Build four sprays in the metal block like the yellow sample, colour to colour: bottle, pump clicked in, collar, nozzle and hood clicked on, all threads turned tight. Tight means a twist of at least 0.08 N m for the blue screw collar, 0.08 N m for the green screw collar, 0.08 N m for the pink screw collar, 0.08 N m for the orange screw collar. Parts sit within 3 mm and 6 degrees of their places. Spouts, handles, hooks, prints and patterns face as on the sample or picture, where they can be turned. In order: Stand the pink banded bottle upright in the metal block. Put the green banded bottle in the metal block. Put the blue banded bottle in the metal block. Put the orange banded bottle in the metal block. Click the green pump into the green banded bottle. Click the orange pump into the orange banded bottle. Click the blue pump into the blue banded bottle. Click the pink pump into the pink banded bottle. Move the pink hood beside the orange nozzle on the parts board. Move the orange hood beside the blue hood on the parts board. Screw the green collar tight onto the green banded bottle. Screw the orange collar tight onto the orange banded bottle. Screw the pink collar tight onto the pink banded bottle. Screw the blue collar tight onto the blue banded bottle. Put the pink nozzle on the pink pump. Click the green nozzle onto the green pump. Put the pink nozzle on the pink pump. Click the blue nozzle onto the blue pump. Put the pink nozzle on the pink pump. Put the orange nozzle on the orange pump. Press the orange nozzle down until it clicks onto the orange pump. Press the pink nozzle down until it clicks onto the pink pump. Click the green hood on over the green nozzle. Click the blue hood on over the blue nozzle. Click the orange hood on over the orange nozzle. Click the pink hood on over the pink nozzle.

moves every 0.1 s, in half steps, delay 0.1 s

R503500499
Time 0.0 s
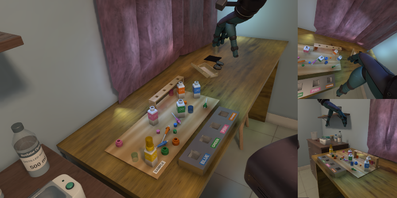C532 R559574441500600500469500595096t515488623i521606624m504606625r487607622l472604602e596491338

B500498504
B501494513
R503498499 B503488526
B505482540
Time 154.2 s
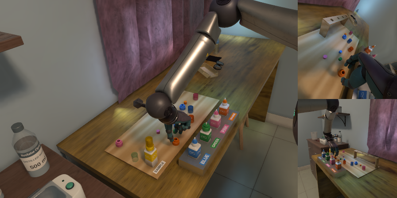C532 R511644415500600500555500584038t514520624i524573625m506573626r490540566l478539559e554540432

R506516502
R506528502
R504536501
R504536501
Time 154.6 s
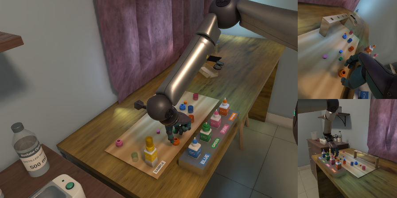C532 R511646415500600501555499584038t514520624i524573625m506573626r490540566l478539559e554542432

R502528501
R502516501t501505500i500494500m500494499
R502508501
R502502501499502502500i500494500m500494500
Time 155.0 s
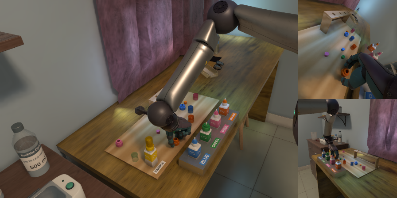C532 R512652415500600501555499584036t514521624i524572626m506573626r490540566l478539559e553545431

Rt500504500i500494500m500495500
Ri500494500m500496500
Rt500503500i500494500m500495500
Rt500499500i499499500m500495500
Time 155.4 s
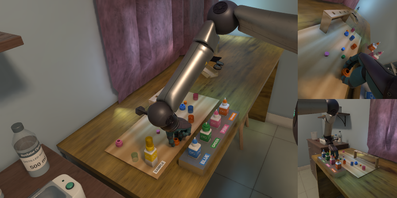C532 R511652415500600500555500583024t515526624i524564626m506565625r490540566l478539559e553545432

Rm500495500
Rt500505499i499496499m500499499
Rt501511498i499494499m500499499r500500498l501500498
Rm500500499r500500497
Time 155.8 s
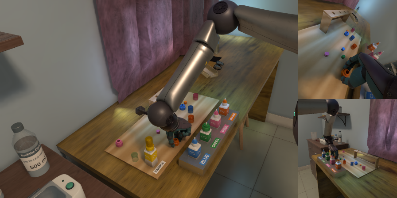C532 R511652415500600500555500583023t515524624i523563626m506562626r490540566l478539559e553545432

R507496503500496500500i499495498m500498499l501501497
R516488508500488500500t501510498i499494498m500497498r500500497
R540468524500468500500m500496498r500500497l501500498
R572438546500442500500l500500498
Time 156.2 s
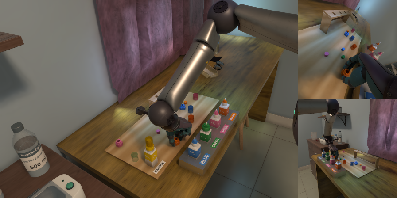C532 R512652416500600500553500585021t515526624i524562626m506563625r490540563l479540556e553544432

R605412565500416500500i499493498r500500497l500500498e621370559
R628394579500398500500t501512497l500500498e667342556
R636392580500392500500t501513497i499492498m500496499r500501497l500501498e701332535
R635394577500392500500l500501498e722332500
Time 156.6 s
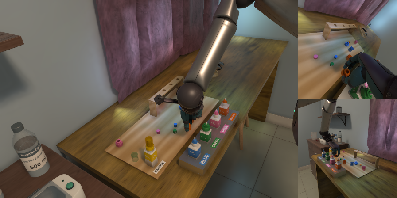C532 R527639425499600500513500599021t515526624i524562626m506563625r490540560l479540554e571525441

R631408571500396500500r500501498l500501498e732348469
R627432570501398498500m500495498r500501498e730384451
R624462566501402498500e716428448
R607492555500416500500
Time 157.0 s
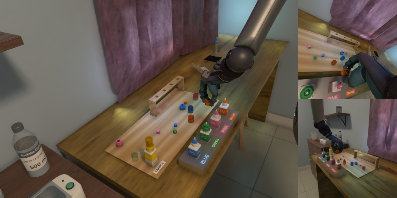C532 R549623439499600500453500588020t515527624i524562626m506563625r490541557l478541552e610499438

R584510544500434500500r499501499l500501499
R552516527500460500500
R525510514500480500500
hold
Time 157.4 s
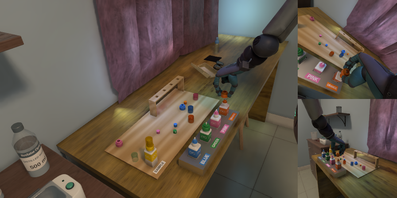C532 R564623447500600500420500561020t515527624i524562626m506563625r490542556l478542551e635497433

hold
hold
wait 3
R498500499
hold
